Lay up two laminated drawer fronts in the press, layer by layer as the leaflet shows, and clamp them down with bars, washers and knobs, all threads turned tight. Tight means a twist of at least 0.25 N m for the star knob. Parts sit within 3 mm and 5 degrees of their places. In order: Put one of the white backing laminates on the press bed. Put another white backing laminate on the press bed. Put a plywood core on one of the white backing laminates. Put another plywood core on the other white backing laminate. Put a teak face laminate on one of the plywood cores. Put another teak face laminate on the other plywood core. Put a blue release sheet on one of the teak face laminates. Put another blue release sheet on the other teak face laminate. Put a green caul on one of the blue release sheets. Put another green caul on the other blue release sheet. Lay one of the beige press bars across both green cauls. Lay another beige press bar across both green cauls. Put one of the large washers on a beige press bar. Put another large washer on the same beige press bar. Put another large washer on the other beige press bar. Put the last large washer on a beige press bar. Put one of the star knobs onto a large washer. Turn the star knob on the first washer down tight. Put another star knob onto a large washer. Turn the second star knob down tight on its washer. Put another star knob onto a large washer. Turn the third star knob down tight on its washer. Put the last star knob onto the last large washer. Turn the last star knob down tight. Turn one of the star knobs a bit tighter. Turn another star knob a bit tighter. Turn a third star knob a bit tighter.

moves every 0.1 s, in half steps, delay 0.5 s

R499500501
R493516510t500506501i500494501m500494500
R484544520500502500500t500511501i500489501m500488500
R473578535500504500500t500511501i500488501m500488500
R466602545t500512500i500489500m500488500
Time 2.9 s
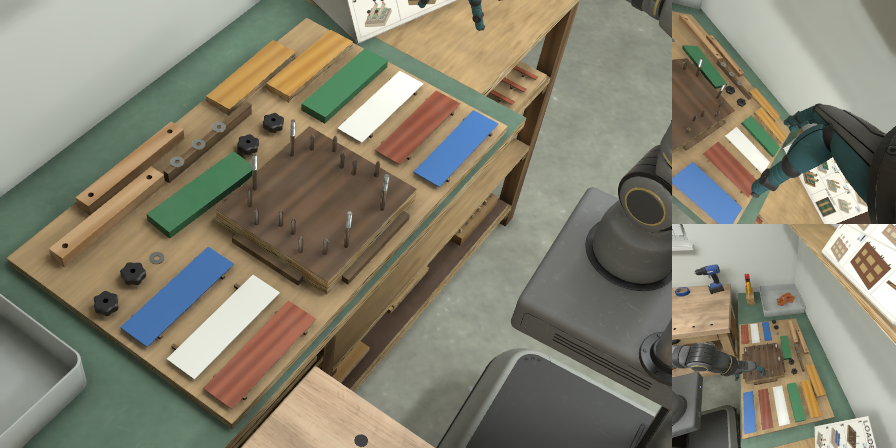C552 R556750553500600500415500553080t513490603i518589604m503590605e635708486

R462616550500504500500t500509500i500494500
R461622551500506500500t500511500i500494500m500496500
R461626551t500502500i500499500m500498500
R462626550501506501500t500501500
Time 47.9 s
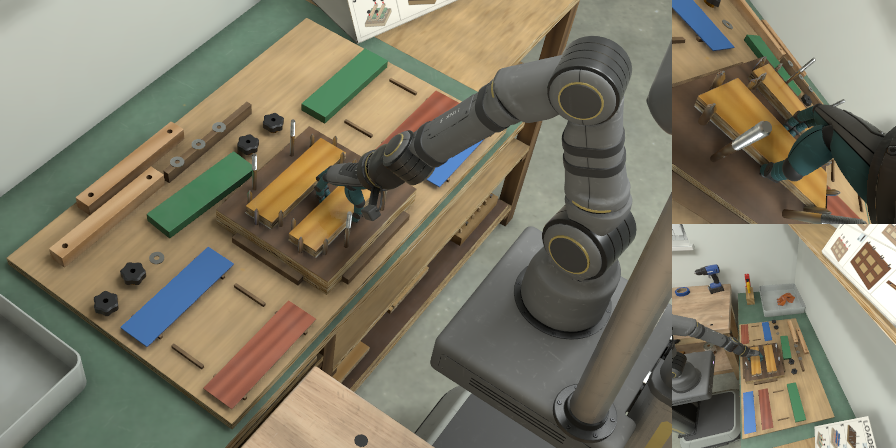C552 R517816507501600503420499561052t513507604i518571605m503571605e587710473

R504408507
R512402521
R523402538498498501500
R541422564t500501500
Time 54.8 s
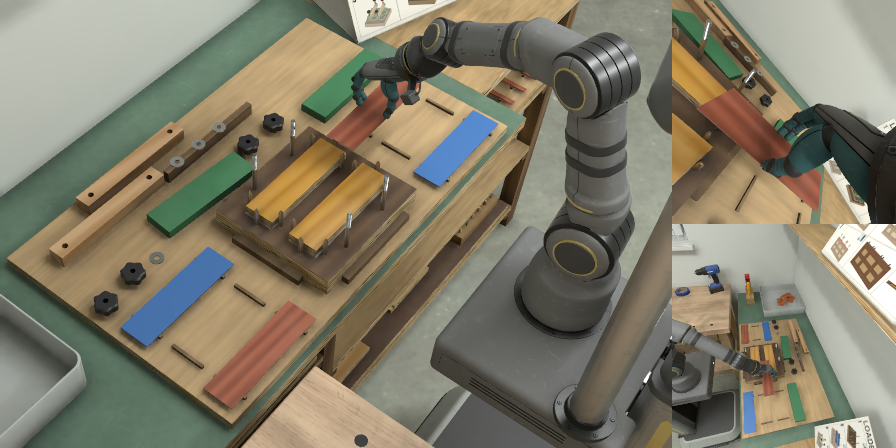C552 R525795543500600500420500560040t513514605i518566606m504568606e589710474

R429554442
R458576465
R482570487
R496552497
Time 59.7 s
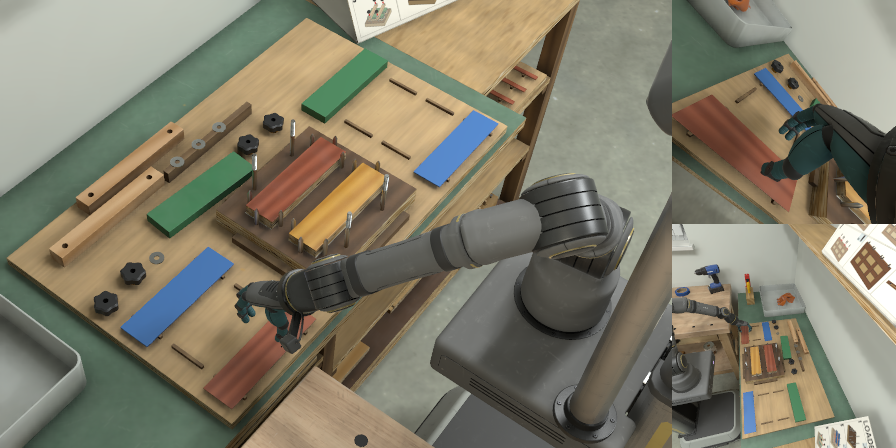C552 R488816445500600500420500560046t512510605i518569605m504569605e575725429

hold
hold
hold
R502498504
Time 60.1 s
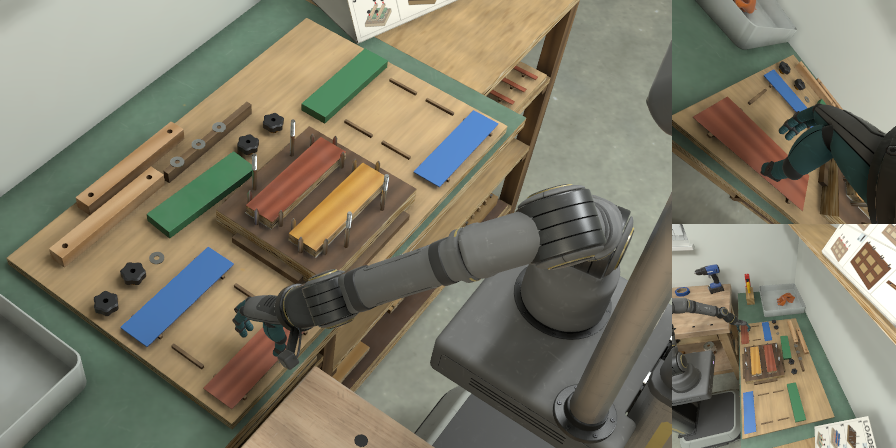C552 R487817443500600500420500560046t512510605i518569605m504569605e575726427

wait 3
R497518504500502500500
R496536504
R496544504
R497538504
hold
R501512502
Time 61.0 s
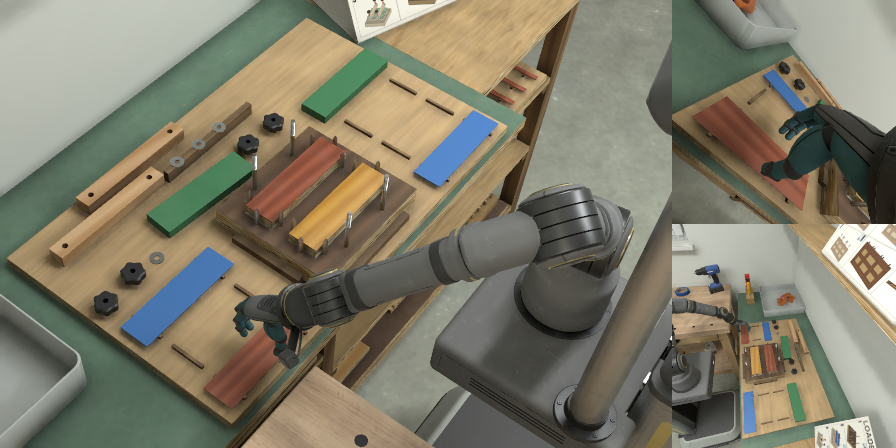C552 R487817443500600500420500560046t512510605i518569605m504569605e575726427

R501504502499500498500
hold
hold
hold
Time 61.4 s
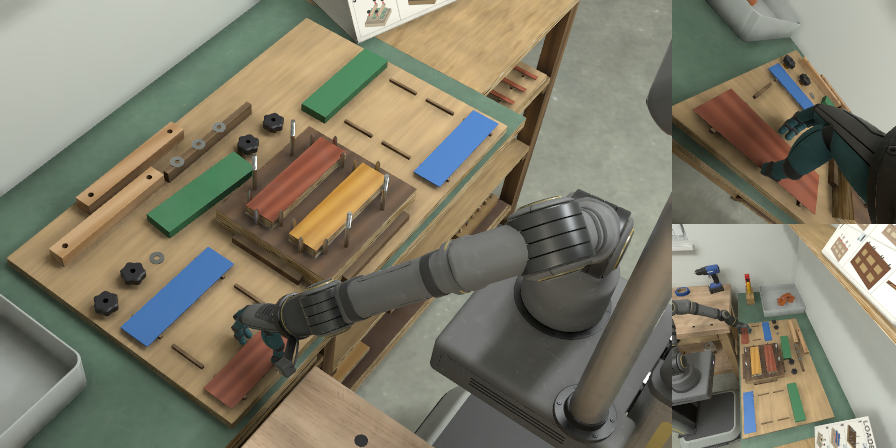C552 R487824443500600500420500560046t512510605i518569605m504569605e572730425

Rt501505500i500495500m500495500
hold
Ri500501500m500501500
Rt500505500i500501500m500501500
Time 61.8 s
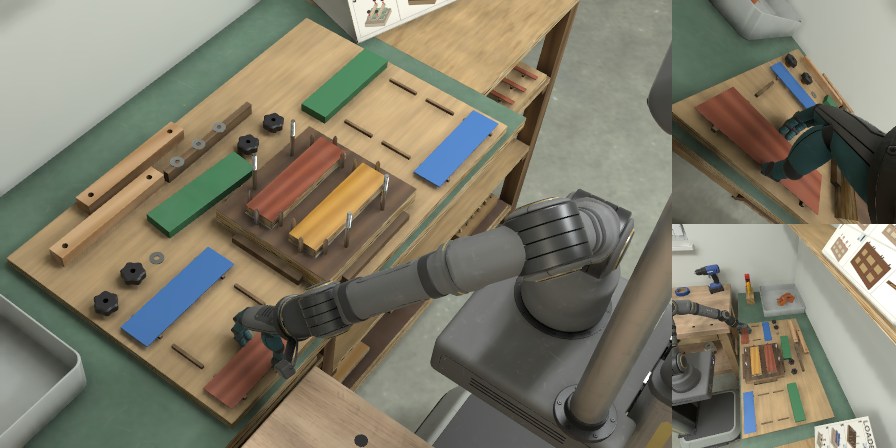C552 R487824443501600500420501560045t512511604i518568605m504568605e572729426

hold
Rt500505500
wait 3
Rt501502500i500499500
Rt501506499i500496500m500498500
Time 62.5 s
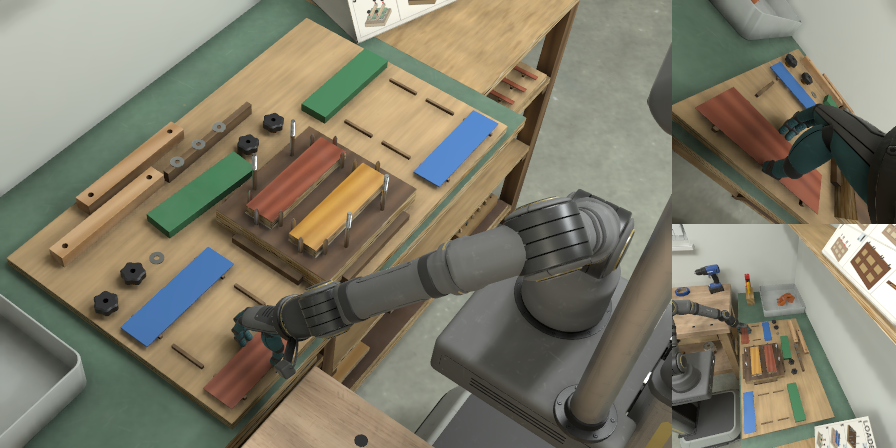C552 R487824443501600500420501560042t512513604i518568605m504568605e572729426

Rt501507499i500495500
R500498504
R500490504t501509499i500495500m500497500
R500478504t501510499
R501460502i500495499
R501438515500496500500t501509499
R500418536500488500500
R498408564500480500500
R500404585500474500500
R505412600500468500500
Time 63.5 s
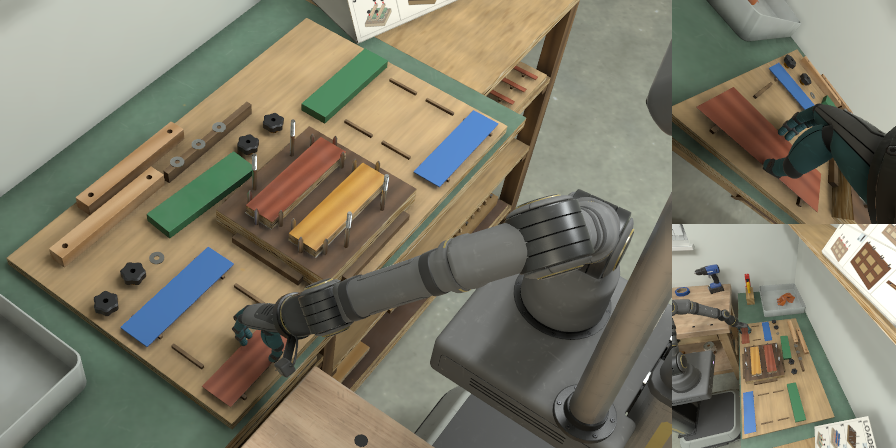C552 R487821443501600500420501560040t513515604i518567606m504569606e573728426

R511426611500464500500
R521444619500460500500
R530458623500458500500
R540464625500468500500
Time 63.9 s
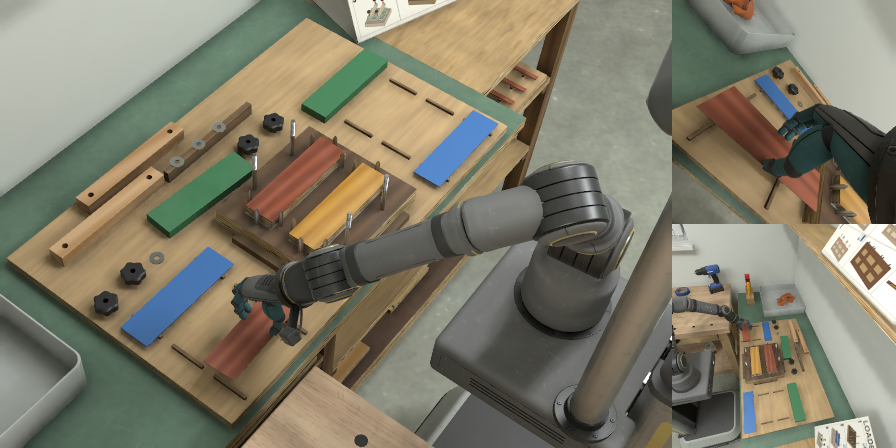C552 R487807451501600500415501553040t512515605i518566605m504569606e577719437

R550468623500490500500
R559470618500514500500
R571474612500532500500
R580474607500542500500
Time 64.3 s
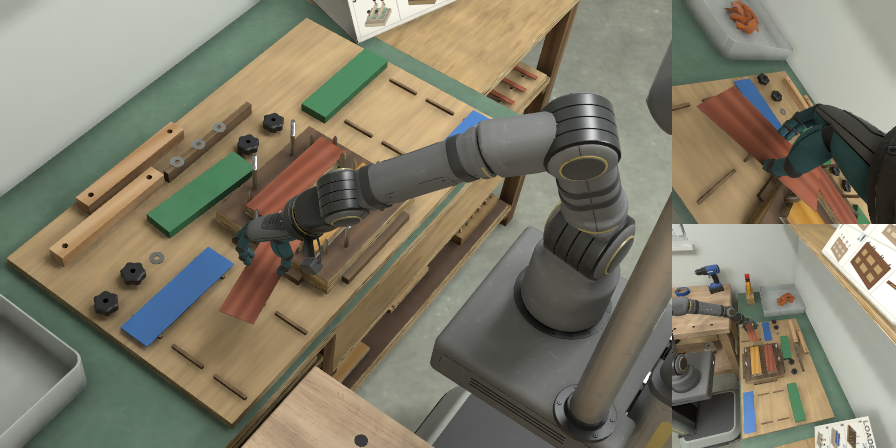C552 R489797469501600500406501533040t512515605i518566605m504569606e582711456

R588478601500546500500
R587498590502542499500
R577534573502536499500
R557564552502526499500
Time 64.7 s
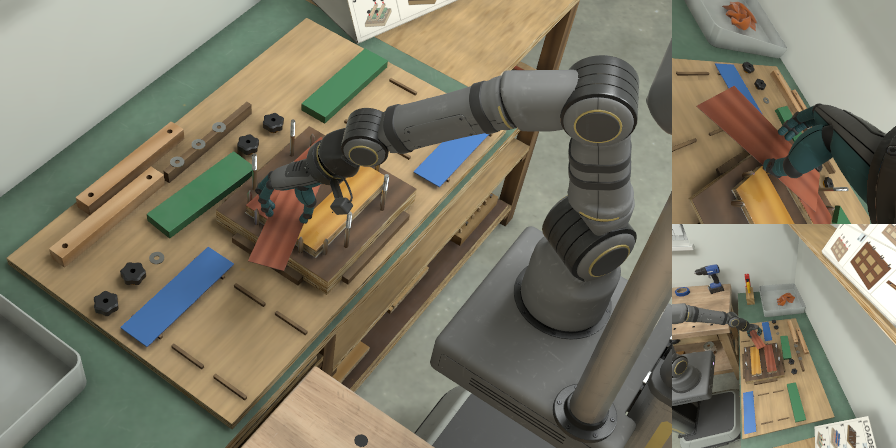C552 R498792489500600500406500534040t512515605i518566605m504569606e591709465

R532578529
R513570512
R504548504
R501526502
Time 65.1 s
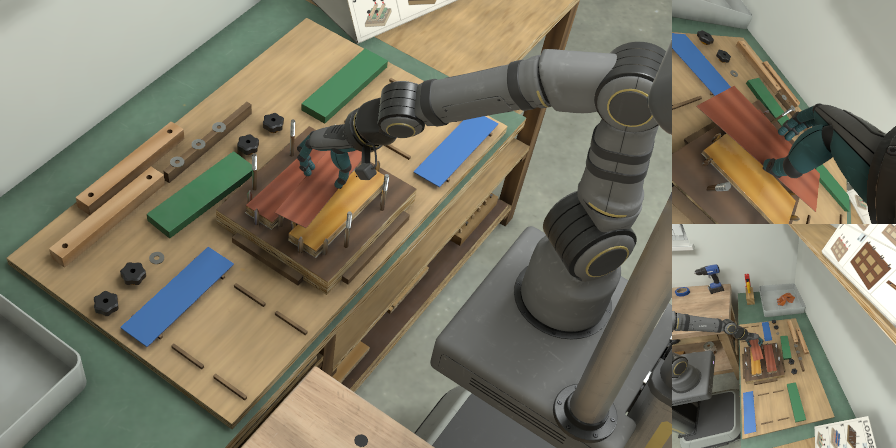C552 R514793505500600500418500557040t512515605i518566605m504569606e601708469

hold
hold
hold
hold
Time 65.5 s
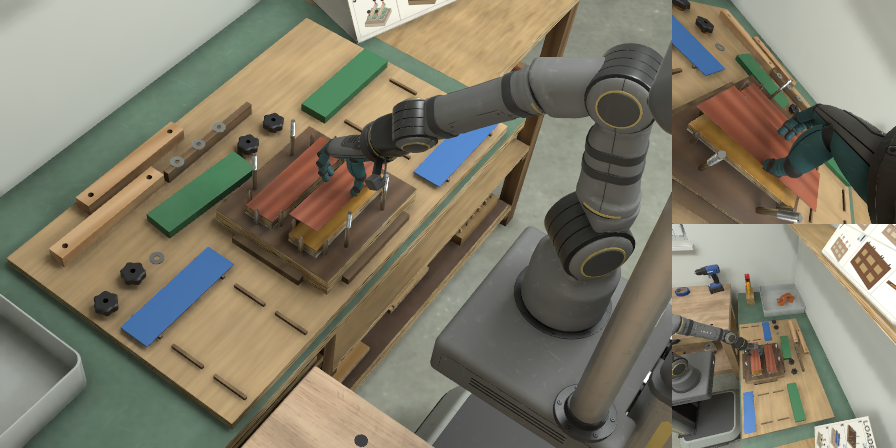C552 R516803507500600500420500560040t512515605i518566605m504569606e596708468

R500508500502500499500
R501514497504500498500
R501520497504500498500
R499518498
R500518500
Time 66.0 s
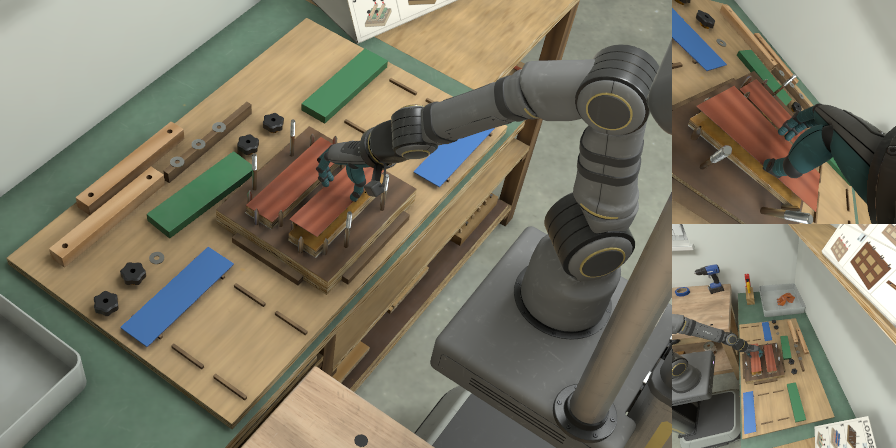C552 R516804507500600500420500560040t512515605i518566605m504569606e595708468

R500518500
R500518500
R501518502
R501516502
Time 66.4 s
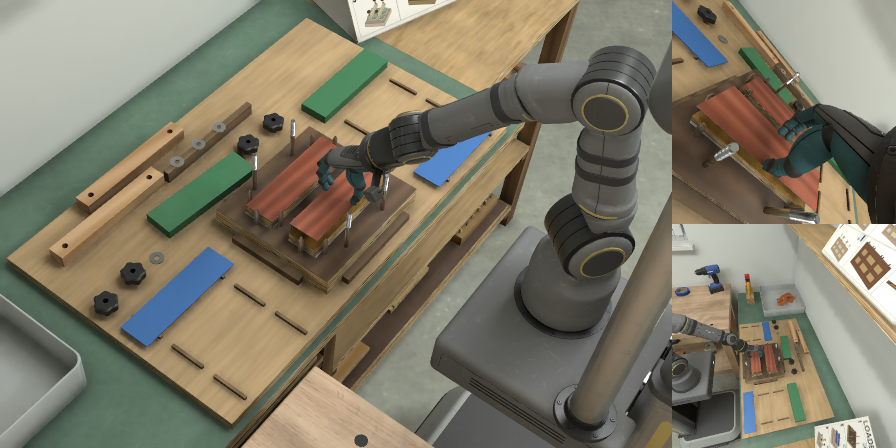C552 R517807507501600502420500560040t512515605i518566605m504569606e592709467

R501514502
hold
hold
hold
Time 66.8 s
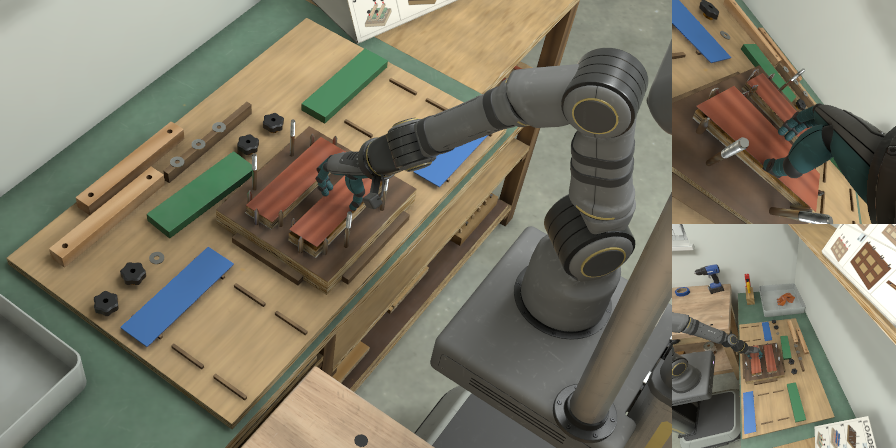C552 R517810507501600502420500560040t512515605i518566605m504569606e590709466

hold
hold
hold
hold
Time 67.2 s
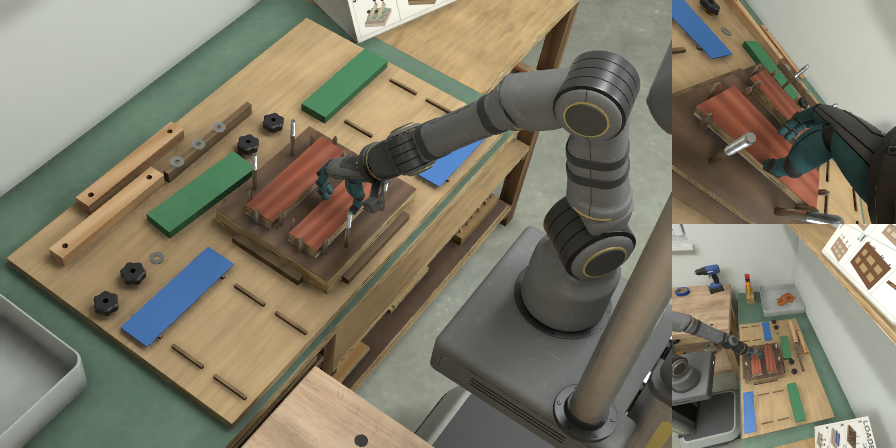C552 R517811507501600502420500560040t512515605i518566605m504569606e588709466

R498502501
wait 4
Rt501508499i500496500
R499494503t501503500i500498500m500498500
R499466503t500497500i500501500m500499500
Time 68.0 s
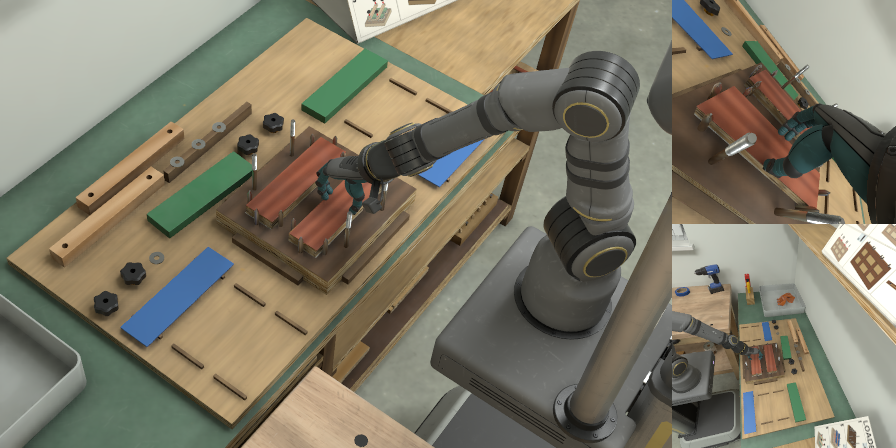C552 R516811507501600502420500560040t512515605i518566605m504569606e587709465

R500430504t500495500i500502500m500500499
R509396509t500495500
R522380518t500497500m500501500
R546390538
R567414558
R588456577e599520529
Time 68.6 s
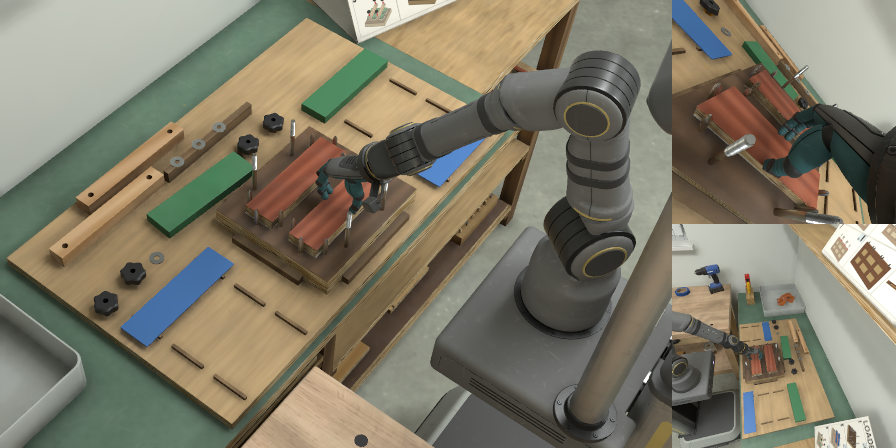C552 R516809507501600502420499561041t513514605i518566605m504568606e592709467

R599494587497500499500e583522528
R600528589e564522526
R600550589e548518525
R596562586
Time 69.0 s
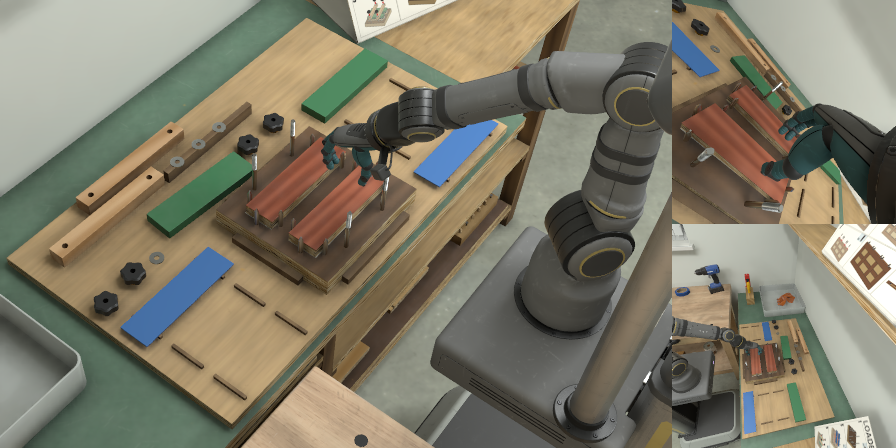C552 R520791510501600502420499560046t512510605i518568605m504569605e610709471

R596564584500500500500
R596566584
R596566584500500500500
R596568584
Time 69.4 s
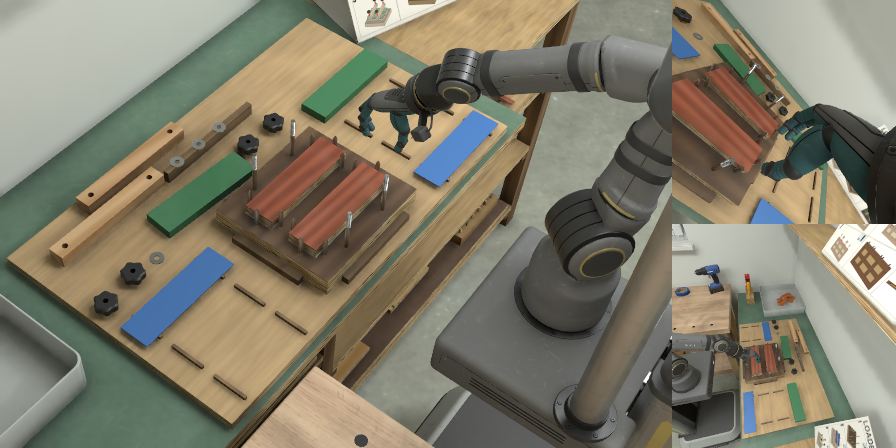C552 R536790524500600501420500560046t512510605i518568605m504569605e622712475

R592568582
R576570567499500498500
R555568548
R532552529
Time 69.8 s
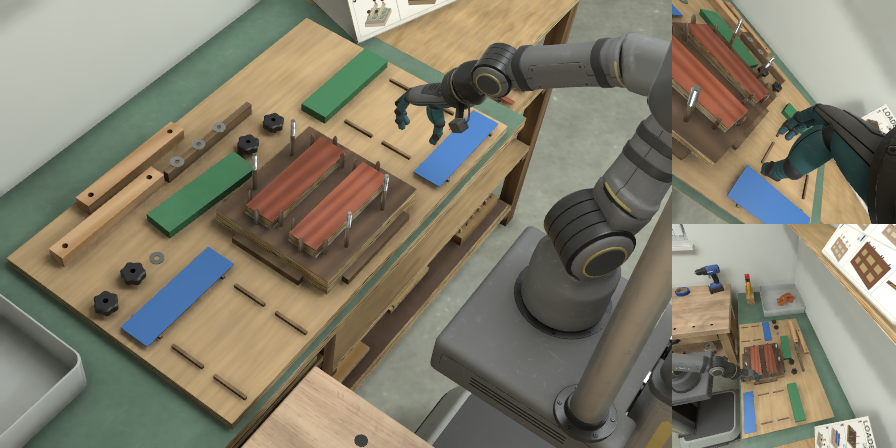C552 R552800538500600501420500560046t512510605i518568605m504569605e629717482

R517532516
hold
R502504504500500500500
hold
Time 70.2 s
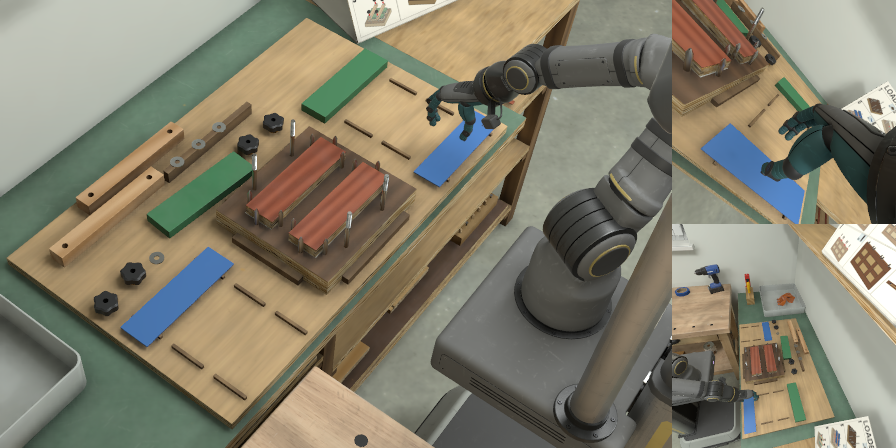C552 R566811550500600500420500560046t512510605i518568605m504569605e636725490

R500500500
hold
hold
hold
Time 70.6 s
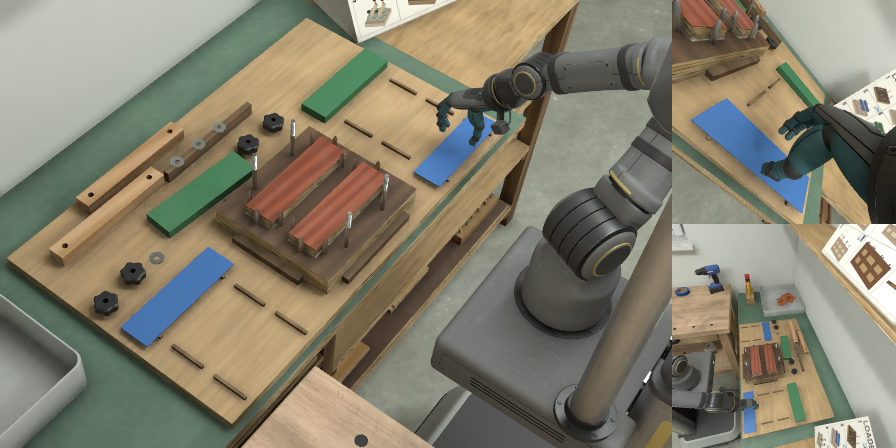C552 R569817553500600500420500560046t512510605i518568605m504569605e637726493

hold
R497500499
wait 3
R500518500
R501536502
R501542502
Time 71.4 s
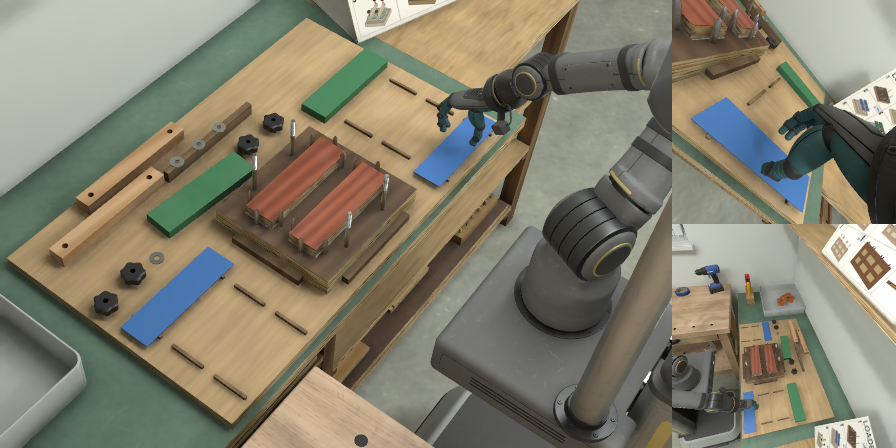C552 R569817553500600500420500560046t512510605i518568605m504569605e637726493

R500536500
R500522500
hold
hold
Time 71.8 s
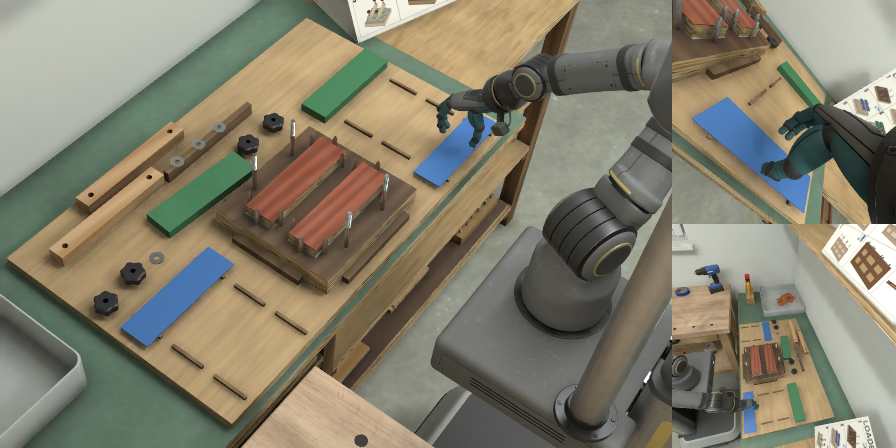C552 R569819553500600500420500560046t512510605i518568605m504569605e636727494

hold
Rt500503500i500497500
Rt500505500i500495500
hold
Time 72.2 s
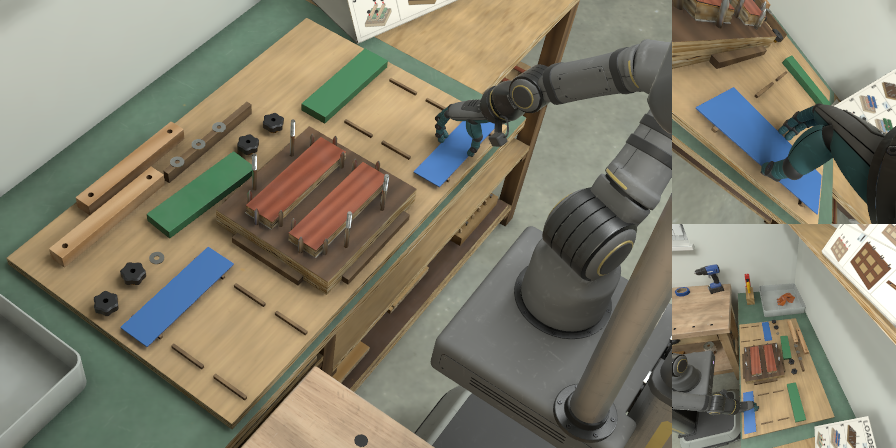C552 R570823553500600500420500560046t512510605i518568605m504569605e635727496

Rt500505500i500495500
Rt500505500i500495500
Ri500495500
Rt500504500
Rt500502500i500498500m500499500
Rt501506499i500496499m500498499
Rt501510499i499493499m500496500
hold
R498496501t501511498m500497500
R498486501
R498470501
R498452496
R491430478
R484412454
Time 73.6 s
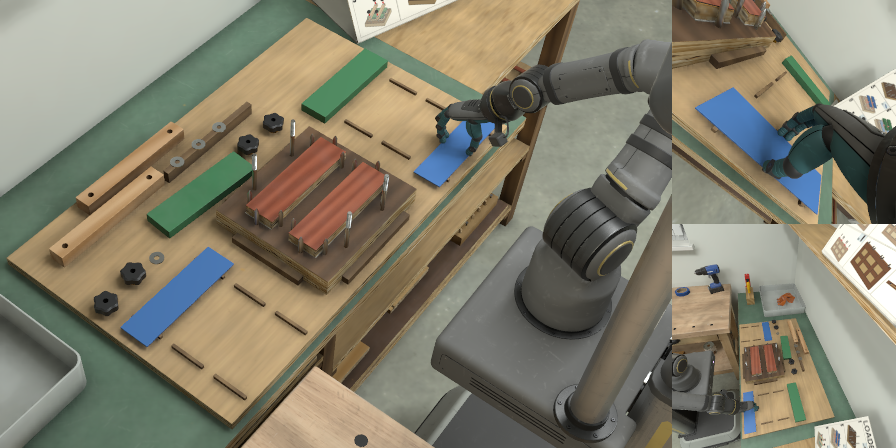C552 R570823553500600500420500560040t512513605i518565605m504568605e635727496

R474402435e511468414
R467402420e512474411
R463404416e514484415
R457406414e515492423
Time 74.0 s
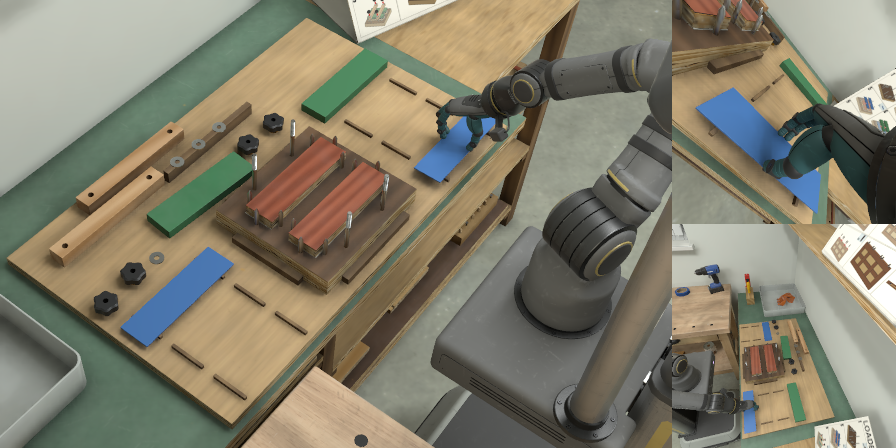C552 R569818553500600500420500560040t512514604i517565606m504568605e637726492

R448412414e511496437
R437424413e501494453
R422446411e483484470
R406466415e462474486
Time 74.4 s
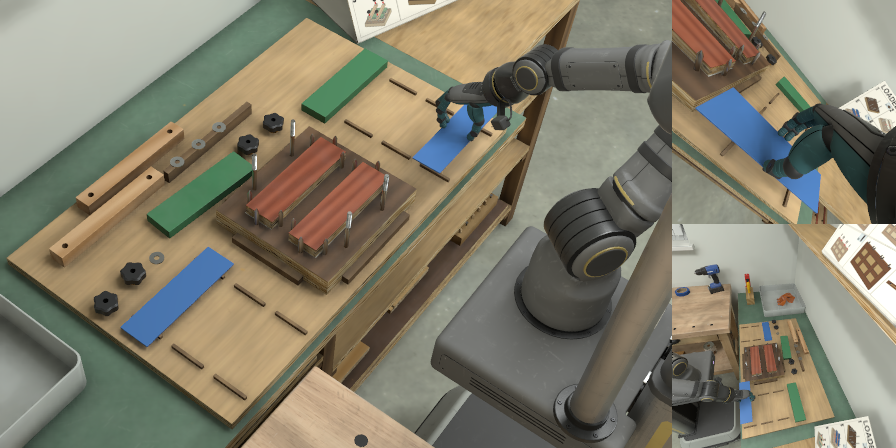C552 R565802542500600500420500560040t512514604i517565606m504568605e638721478

R391484425
R380496439
R373500456
R367502475
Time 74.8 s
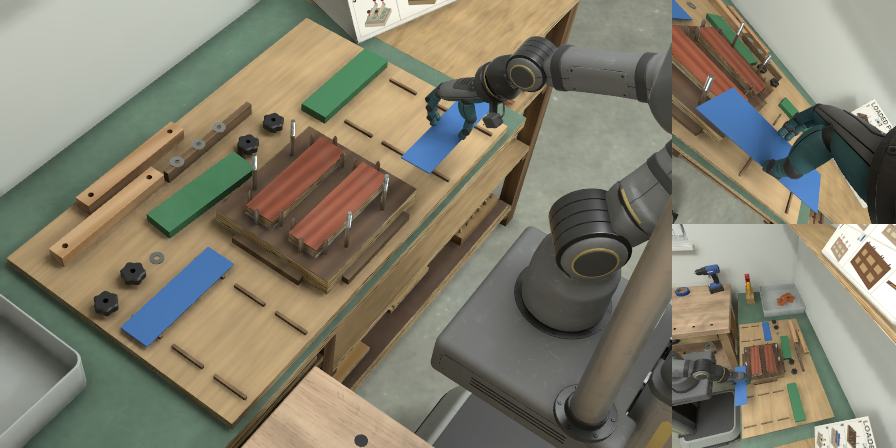C552 R555788526500600501420500560040t512514604i517565606m504568605e639719468

R364504492
R363506508
R364508523
R369514534502500504500
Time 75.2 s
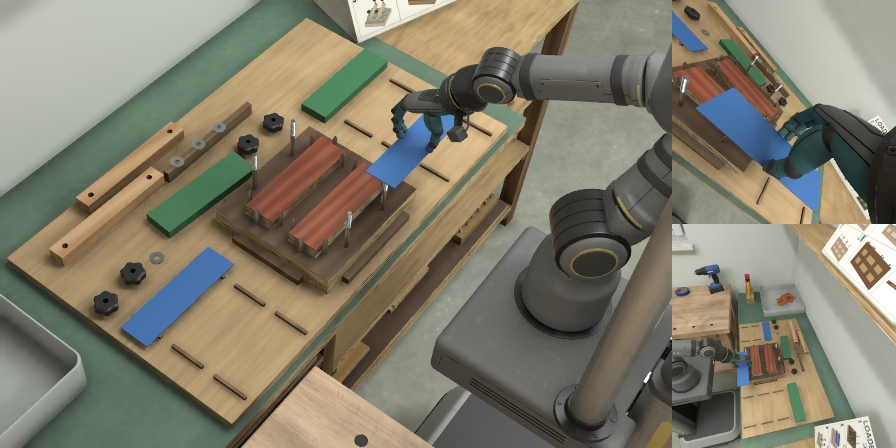C552 R540786516501600500420501560040t512514604i517565606m504568605e625713469

R387538538
R412566535
R445582525
R474582515
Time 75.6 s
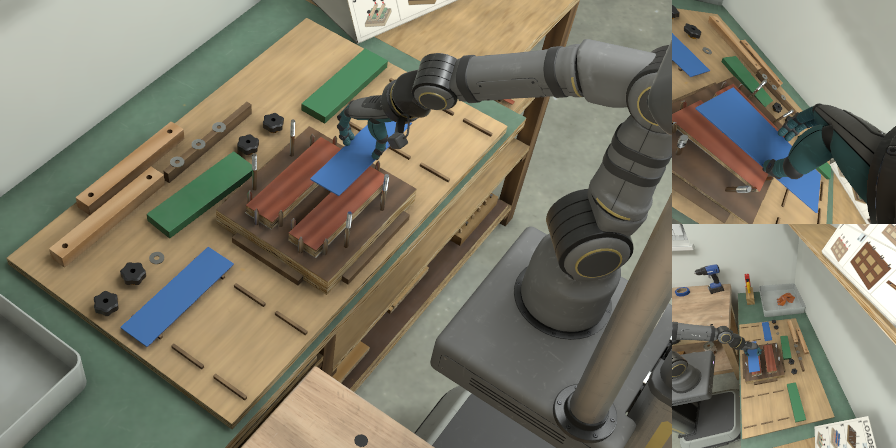C552 R518787514501600499420501560040t512514604i517565606m504568605e601708469

R491560509
R501536506
R502516504
hold
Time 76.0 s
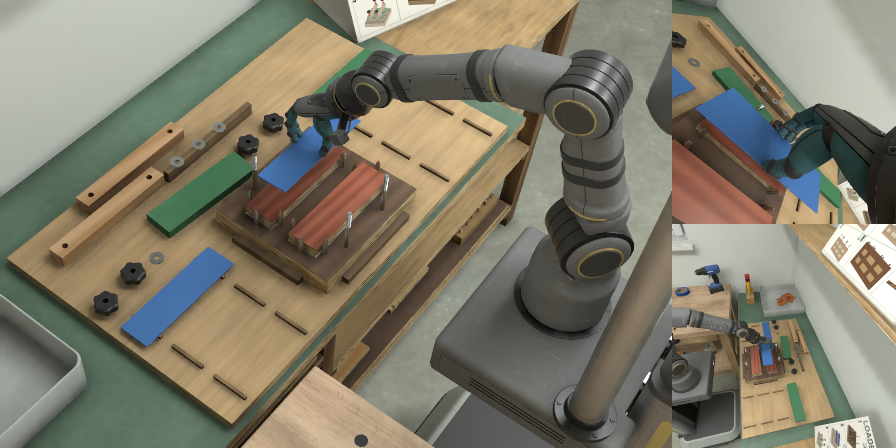C552 R500793519501600500420501560040t512514604i517565606m504568605e579712467

hold
hold
hold
hold
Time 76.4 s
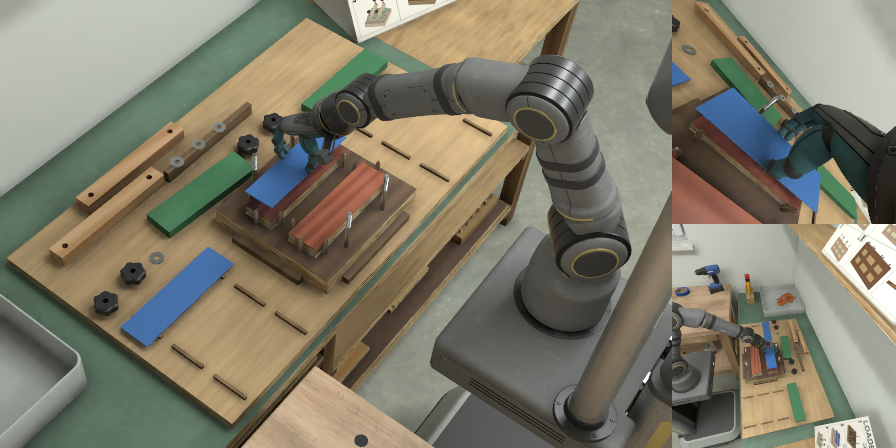C552 R498803520500600500420500560040t512514604i517565606m504568605e574714468

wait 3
R502506504
R504512503503500501500
R504518503
R502518499
R500518500
R500518500
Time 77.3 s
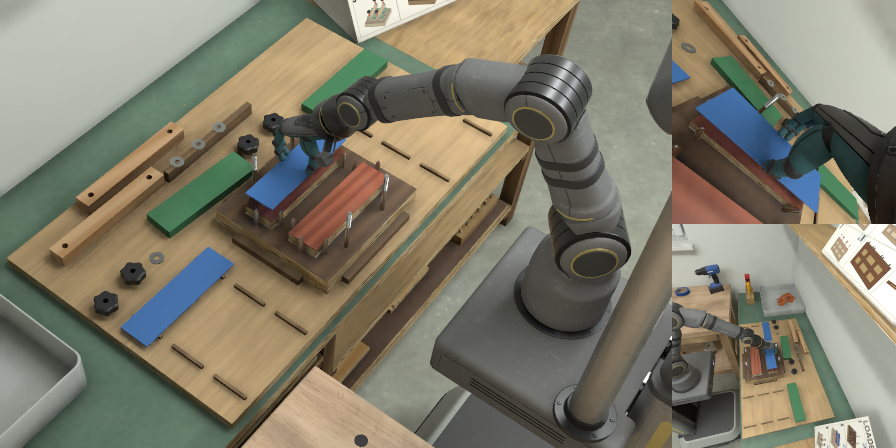C552 R498804520500600500420500560040t512514604i517565606m504568605e574714468

R501518502
R501518502
R501514502
R501512502
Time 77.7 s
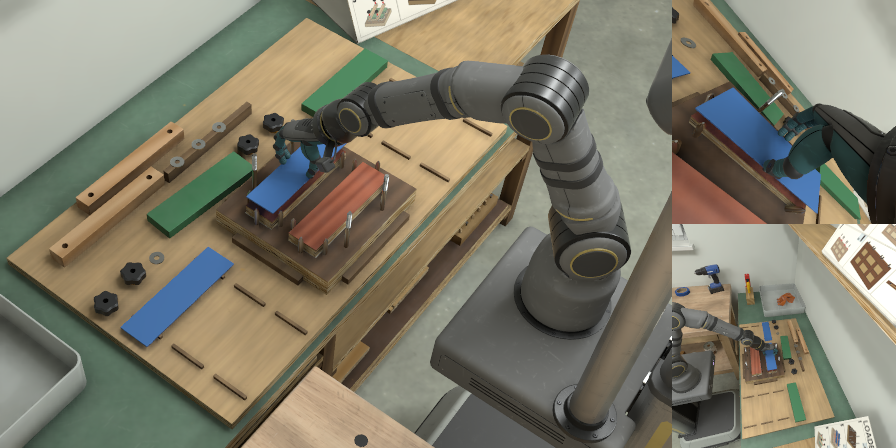C552 R498807520499600501420499560040t512514604i517565606m504568605e573715469

hold
hold
hold
hold
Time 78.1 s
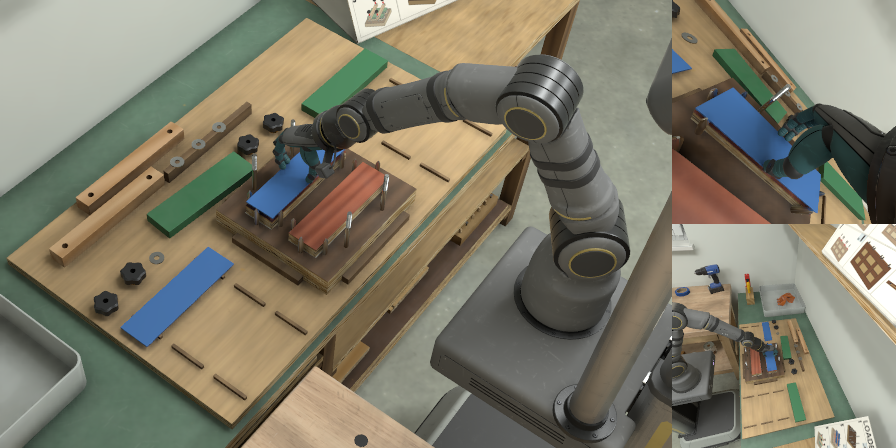C552 R498810521499600501420499560040t512514604i517565606m504568605e572716470

Rt501509499i500493499m500498499
R501492502t501504500i500497500m500499500
R501464502t501498500i500502500m500501500
R498430501t500496500i500503500
R492398493t500496500i500504500
R484384481i500502500
R463394458
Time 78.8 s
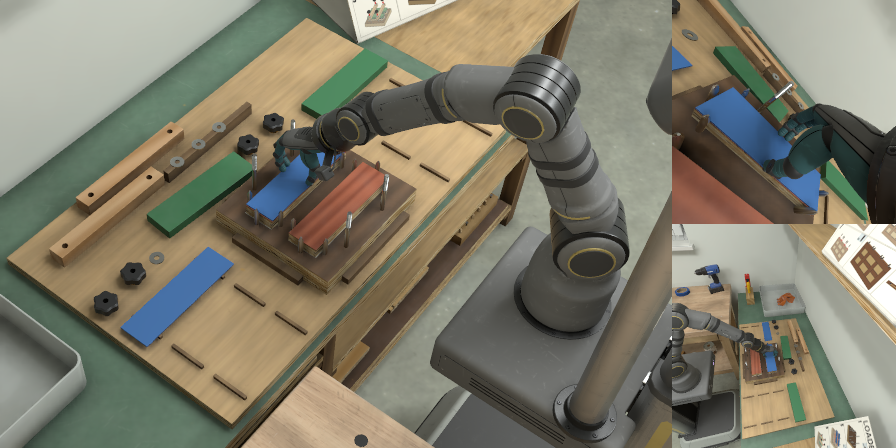C552 R499811521499600501420499560040t512514604i517565606m504568605e571716470

R443418435
R425458412
R416496403
R414528400497500499500
